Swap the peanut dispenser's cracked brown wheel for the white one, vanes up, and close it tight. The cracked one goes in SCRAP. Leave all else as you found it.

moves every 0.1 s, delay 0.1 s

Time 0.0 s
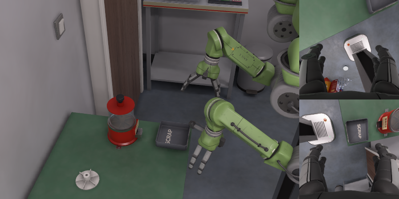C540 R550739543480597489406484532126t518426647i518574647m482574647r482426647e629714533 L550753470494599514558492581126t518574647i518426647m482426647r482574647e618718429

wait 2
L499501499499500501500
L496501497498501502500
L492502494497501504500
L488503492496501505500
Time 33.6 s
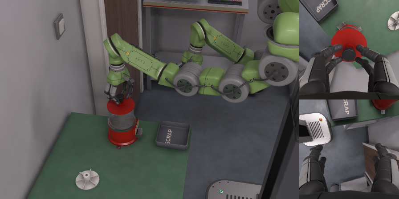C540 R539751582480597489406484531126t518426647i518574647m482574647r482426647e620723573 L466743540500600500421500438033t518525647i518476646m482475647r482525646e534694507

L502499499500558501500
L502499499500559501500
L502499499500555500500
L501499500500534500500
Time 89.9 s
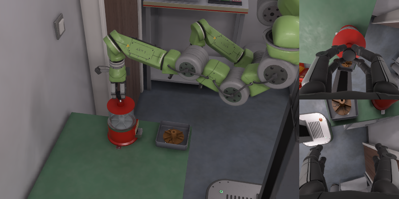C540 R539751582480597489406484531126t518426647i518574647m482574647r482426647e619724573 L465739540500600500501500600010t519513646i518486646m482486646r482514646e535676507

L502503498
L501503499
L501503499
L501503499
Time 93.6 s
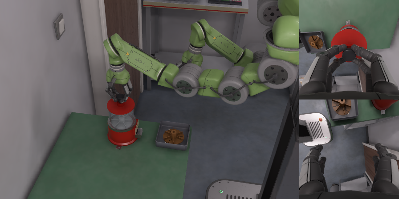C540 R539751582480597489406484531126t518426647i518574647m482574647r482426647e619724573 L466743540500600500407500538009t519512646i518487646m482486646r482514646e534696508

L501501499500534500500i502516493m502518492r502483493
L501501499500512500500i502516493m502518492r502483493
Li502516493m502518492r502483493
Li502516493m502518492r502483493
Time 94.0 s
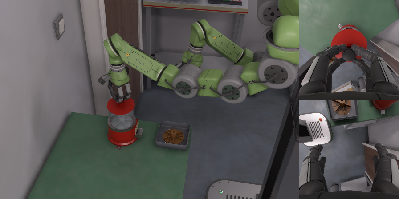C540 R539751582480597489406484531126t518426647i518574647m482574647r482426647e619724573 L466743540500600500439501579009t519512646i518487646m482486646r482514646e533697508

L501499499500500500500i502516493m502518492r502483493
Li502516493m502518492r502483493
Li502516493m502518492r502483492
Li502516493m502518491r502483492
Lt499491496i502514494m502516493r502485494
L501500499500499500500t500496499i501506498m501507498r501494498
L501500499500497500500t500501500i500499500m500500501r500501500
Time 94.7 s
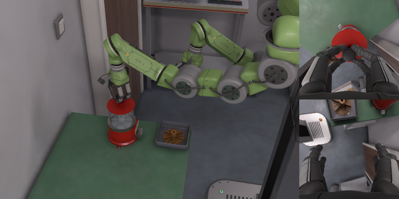C540 R539751582480597489406484531126t518426647i518574647m482574647r482426647e619724573 L466743540501600500440501580009t519512646i518487646m482486646r482514646e533697508

L501500499500496501500t500501500m500499500r500501500
L501500499500496501500t500502500i500499500m500499500r500501500
L501500499500489500500t500502500i500498500m500498500r500502500
L501500499500478500500t499505500i500495500m500495500r500505500
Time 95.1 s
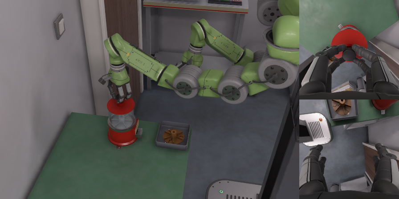C540 R539751582480597489406484531126t518426647i518574647m482574647r482426647e619724573 L466743540500600500436500577013t519514646i518485646m482484646r482515646e534697508

L501499499500462500500t499510500i500490500m500490500r500510500
L501499499500449500500i500489501m500490500r500510501
L501498499501443500500i500494501m500495500r500505501
L502498499500441500500m500499500r500501500
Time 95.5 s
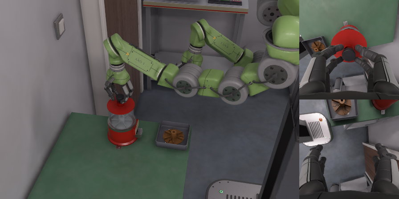C540 R538751582480597489406484531126t518426647i518574647m482574647r482426647e619724573 L466743540500600500403500522032t518524646i518475646m482475647r482525646e534695507

L502498499500441500500i500501500m500501500r500499500
L501499499500442500500t500500501
L501499499500442500500e500495500
L501499500500441500500
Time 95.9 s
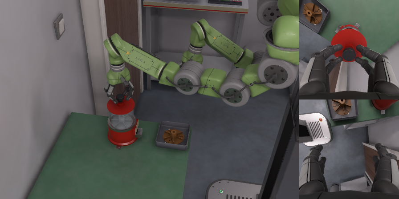C540 R539751582480597489406484531126t518426647i518574647m482574647r482426647e619724573 L466742540500600500415500447034t518525646i518475647m482475647r482525647e535692507

L501500500500441500500
L501499499500441500500
L502499499500441500500
L501499499500441500500
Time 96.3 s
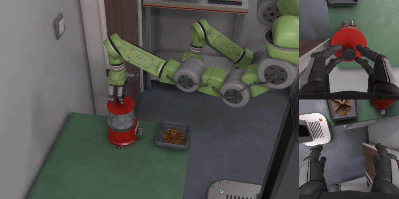C540 R538751582480597489406484531126t518426647i518574647m482574647r482426647e619724573 L466743540500600500488500401033t518525647i518475647m482475647r482525647e535689507

L501499499500441500500e500493500
L501498499500442501500
L501499499500442501500e500496500
L501499499500441500500e499497500
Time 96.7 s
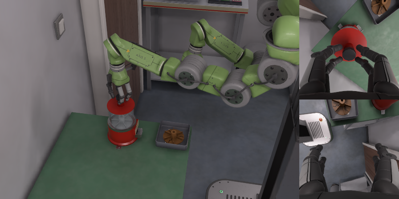C540 R539751582480597489406484531126t518426647i518574647m482574647r482426647e619724573 L466742540500600500570500428033t518525647i518475647m482475647r482525647e535685507

L501499499500441500500e499500500
L501499499500441500500e499500500
L502500499500441500500e499500500
L501499499500441501500e500501500
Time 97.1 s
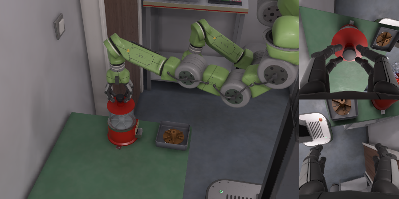C540 R539751582480597489406484531126t518426647i518574647m482574647r482426647e619724573 L466742540500600500600500509033t518525647i518475647m482475647r482525647e535685507

L501499499500441501500e500499500
L501499500501441500500e499500500
L502499500501441500500
L502499499500443500500
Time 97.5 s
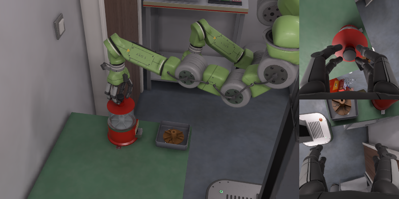C540 R539751582480597489406484531126t518426647i518574647m482574647r482426647e619724573 L466742540500600500555500584033t518525647i518475647m482475647r482525647e535685507

L501499499500462500500
L501499499500485500500
hold
hold
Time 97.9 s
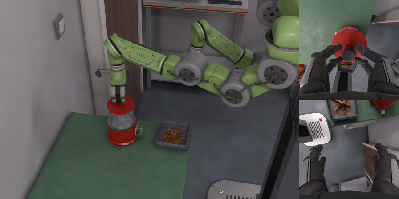C540 R539751582480597489406484531126t518426647i518574647m482574647r482426647e619724573 L466742540500600500501500600033t518525647i518475647m482475647r482525647e536682507

L501500499500502500500t500497500i500502500m500502500r500498500
L501500499500503500500t500494500i500505500m500505500r500495500
L501499499500503500500t500494500r500495500
L502499499500503500500t500494500i500505500m500505500r500495500
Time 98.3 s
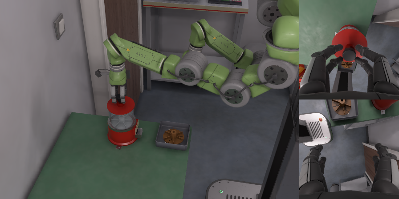C540 R539751582480597489406484531126t518426647i518574647m482574647r482426647e619724573 L465742540500600500503500600028t518522647i518477647m482477647r482523647e535682507

L502499499500503500500t500494500i500505500m500505500r500495500
L501499499500503500500t500494500i500505500m500505500r500495500
L501499499500503500500t500499499i500505500m500505500r500495500
L501500499500504500500i500505500m500501500r500499500
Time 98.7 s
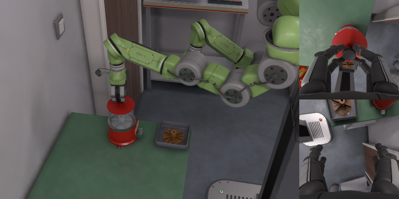C540 R539751582480597489406484531126t518426647i518574647m482574647r482426647e619724573 L466742540500600500507500600016t518515647i518483647m482483647r482517647e535682507

L501500499500511501500t500495498i500504498m500504498r500496498
L501500499500521501500t500489497i500510496m500511496r500488495
L501500499500537500500t500487496i500513494m500514494r500484493
L501499499500552500500t500489496r500484494
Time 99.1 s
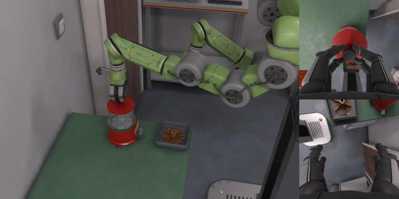C540 R539751582480597489406484531126t518426647i518574647m482574647r482426647e619724573 L466742540500600500525500597011t519513646i518486646m482485646r482516646e536683507

L501499498500558500500t499489496i500515494m500515494r500484494
L501499498500558500500t499488495i500517493m500517493r500483493
L501499498500559500500t499487494i500518492m500519492r500481492
L501499499500559500500m500518492
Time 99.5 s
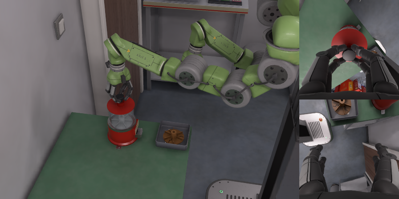C540 R539751582480597489406484531126t518426647i518574647m482574647r482426647e619724573 L466743540500600500593500537009t519512646i518487646m482486646r482514646e536687507

L500499499500559500500
L500499499500559500500
L500499499500559500500
L500499499500559500500
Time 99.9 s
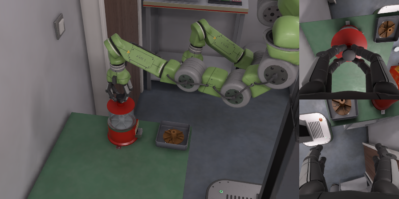C540 R539751582480597489406484531126t518426647i518574647m482574647r482426647e619724573 L466743540500600500587500450009t519511646i518487646m482486646r482514646e535690507

L500499499500558500500
L500499499500559500500
L500499499500559500500
L500499499500559500500
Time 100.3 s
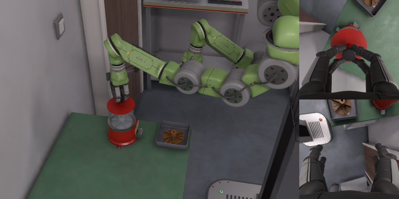C540 R539751582480597489406484531126t518426647i518574647m482574647r482426647e619724573 L466743540500600500527500404009t519511646i518487646m482486646r482514646e535692507

L500499499500559500500
L501499499501559500500
L501499499501558500500
L501499499500558501500
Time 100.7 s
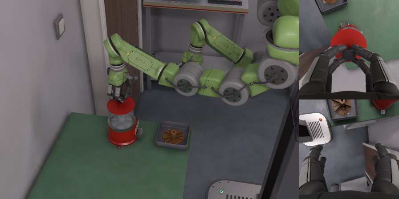C540 R539751582480597489406484531126t518426647i518574647m482574647r482426647e619724573 L466743540501600500442500419009t519511646i518487646m482486646r482514646e534695507

L501499499500559501500
L501499499500559500500
L501499499500559500500
L501499499500559500500t499488495i501518491m501518492r501482492
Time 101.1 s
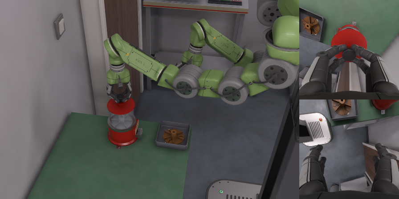C540 R539751582480597489406484531126t518426647i518574647m482574647r482426647e619724573 L466743540500600500400500494009t519511646i518487646m482486646r482514646e534697508

L501499499500559500500
L501499499500555500500
L501499499500534500500
L501499499500512500500
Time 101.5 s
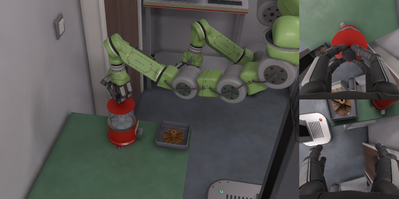C540 R539751582480597489406484531126t518426647i518574647m482574647r482426647e619724573 L466743540500600500431501572009t519511646i518487646m482486646r482514646e533698508

Li501518492m501518492r501482492
hold
Lt499491496i501514494m501514494r501486494
L501499499500499500500t500497499i500505499m500505499r500495499
L501499499500498500500t500501500i500499500m500499500r500501500
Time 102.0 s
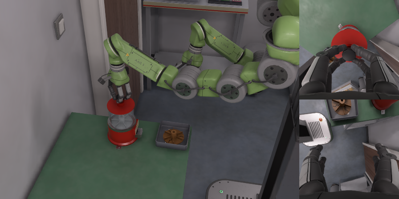C540 R539751582480597489406484531126t518426647i518574647m482574647r482426647e619724573 L466743540500600500439501579009t519511646i518486646m482486646r482514646e533698508

L501499499500497500500t500501500i500499500m500499500r500501500
L501500499500495500500t500502499i500499499m500499499r500502499
L501500499500486500500t500502500i500498500m500498500r500502500
L501499499500475500500t499507500i500494500m500494500r500506500
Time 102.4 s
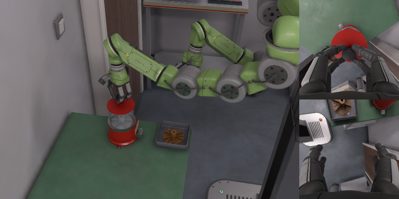C540 R539751582480597489406484531126t518426647i518574647m482574647r482426647e619724573 L466743540500600499433501574013t520514646i518485646m482483646r482516646e533698508

L502499499500460501500t499512500i500489500m500489500r500511500
L502500499500448501500t499509500i500489500m500490500r500509500
L502500499501442500500t500504500i500495500m500496500r500504500
L501499499501441500500i500500501m500501501r500500501
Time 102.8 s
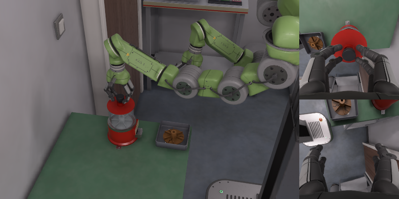C540 R539751582480597489406484531126t518426647i518574647m482574647r482426647e619724573 L466743540500600500402500518034t519525646i518474646m482473646r482525646e534697508

L501499499500441500500
L501499499500441500500
L502499499500441500500m500501500e500495500
L502499499500442500500
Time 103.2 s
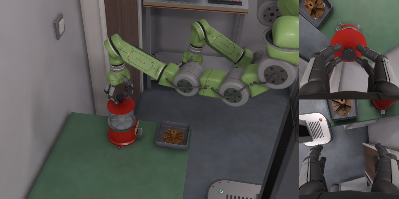C540 R539751582480597489406484531126t518426647i518574647m482574647r482426647e619724573 L466743540500600500432500426033t519525646i518475647m482475647r482525647e535694507

L501499500500442500500
L501499499500441500500
L501499499500441500500
L501500499500441500500e500494500
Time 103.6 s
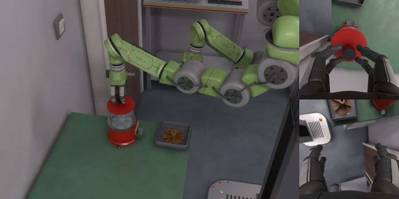C540 R539751582480597489406484531126t518426647i518574647m482574647r482426647e619724573 L466743540500600500504500400033t519525646i518475647m482475647r482525647e535691507

L501499499500441500500
L501499499501441500500
L501499499500441501500
L502499499500441500500
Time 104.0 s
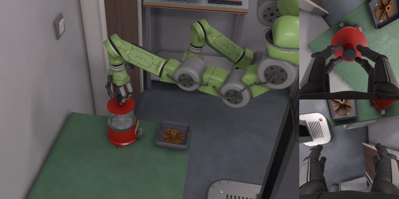C540 R538751582480597489406484531126t518426647i518574647m482574647r482426647e619724573 L466743540500600500580500440033t519525646i518476647m482475647r482524647e535688507

L502498500500442500500
L501499499500442500500
L501499500500441501500
L501499499500441501500
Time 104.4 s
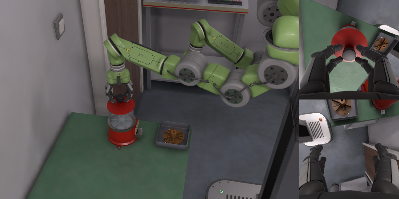C540 R539751582480597489406484531126t518426647i518574647m482574647r482426647e619724573 L466743540500600500597500525033t519525646i518476647m482475647r482524647e535682507

L501499499500441500500
L501499499500441500500
L501499499500441501500
L502500499500446500500
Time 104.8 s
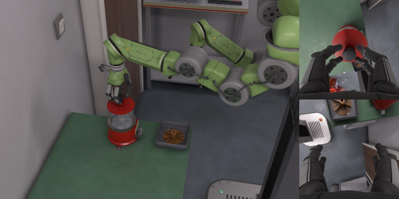C540 R539751582480597489406484531126t518426647i518574647m482574647r482426647e619724573 L466743540500600500541500591033t519525646i518476647m482475647r482524647e535677507

L502499499500466500500
hold
hold
hold
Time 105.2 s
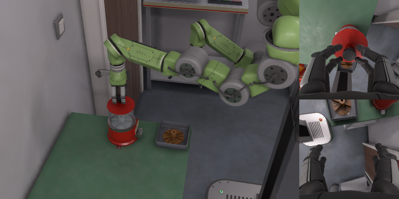C540 R539751582480597489406484531126t518426647i518574647m482574647r482426647e619724573 L466743540500600500501500600033t519525646i518476647m482475647r482524647e536677507

Lt500496501i500506500m500506500r500495500
L501499500500502500500
L501499500500503500500t500495500i500506500m500506500r500494500
L501499499501503500500t500494500i500506500m500506500r500494500
L501500499501503500500t500494500i500506500m500506500r500494500
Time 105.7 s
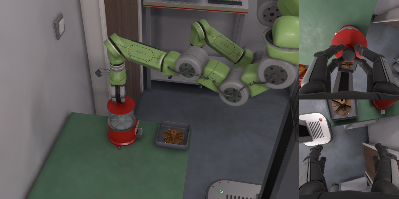C540 R539751582480597489406484531126t518426647i518574647m482574647r482426647e619724573 L466743540500600500505500600020t519519647i518482647m482482647r482518647e535677507

L501500499500503500500t500494500i500506500m500506500r500494500
L501499499500503500500t500494500i500501500m500501500r500499500
L501500499500505500500t500496499i500506498m500506498r500494498
L501500499500511501500t500492496i500513494m500513494r500486494
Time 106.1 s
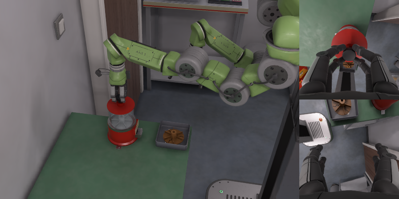C540 R539751582480597489406484531126t518426647i518574647m482574647r482426647e619724573 L466743540500600500510500599014t519514648i518484647m482484647r482517648e535677507

L502500499500521501500t499491495i500517493m500517493r500483493
L501499499500538500500i500515494
L501499499500552500500m500515494
L501499499500557500500t499491496i500515494r500484493
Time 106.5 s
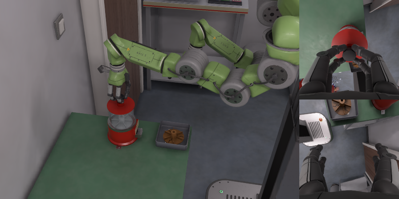C540 R538751582480597489406484531126t518426647i518574647m482574647r482426647e619724573 L466743540500600500551500586010t519513646i518487646m482486646r482515647e536679507

L501499499500558500500t499489495i500516493m500517493r500482492
L501499499500559500500t499488495i500518492m500518492r500480491
L501499499500559500500i500519491m500520491r500479490
L501499499500559500500r500479491
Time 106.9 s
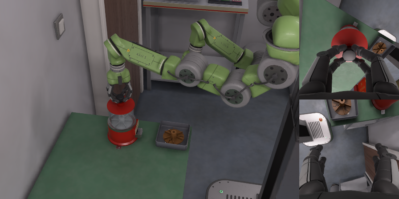C540 R539751582480597489406484531126t518426647i518574647m482574647r482426647e619724573 L466743540500600500599500516010t519513646i518487646m482486646r482515646e536683507

L501499499500559500500
L501499499500559500500
L501499499500559500500
L501499498500559500500
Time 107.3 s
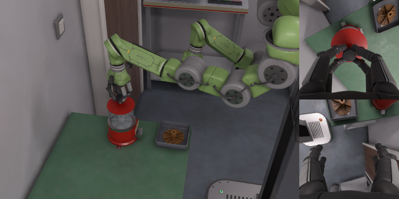C540 R539751582480597489406484531126t518426647i518574647m482574647r482426647e619724573 L466743540500600500574500433010t519513646i518487646m482487646r482515646e535687507

L501499498500559500500
L501499499500559500500
L501499499500559500500
L501499499500558500500
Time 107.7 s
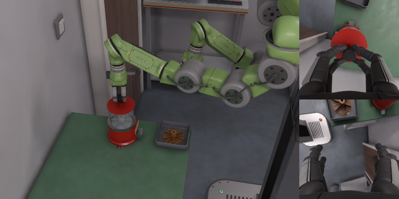C540 R539751582480597489406484531126t518426647i518574647m482574647r482426647e619724573 L466743540500600500483500401010t519513646i518487646m482487646r482515646e535691507

L500499499500559500500
L500499499500559500500
L501499499500559500500
L500499499500559500500
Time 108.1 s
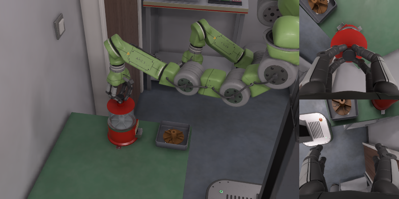C540 R539751582480597489406484531126t518426647i518574647m482574647r482426647e619724573 L466743540500600500419500442009t519513646i518487646m482487646r482514646e535693507

L500499499500559500500
L501499499500559500500
L501499499500559501500
L501499499500558501500
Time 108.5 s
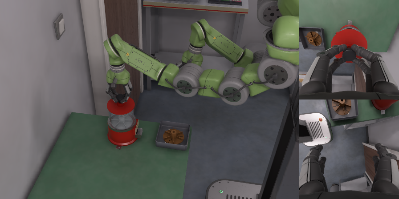C540 R539751582480597489406484531126t518426647i518574647m482574647r482426647e619724573 L466743540500600500407500538009t519512646i518487646m482486646r482514646e534696508

L501499499500554500500
L501499499500534500500
L501499499500512500500
L501499499500502500500t499490496i500516493m500516493r500483493
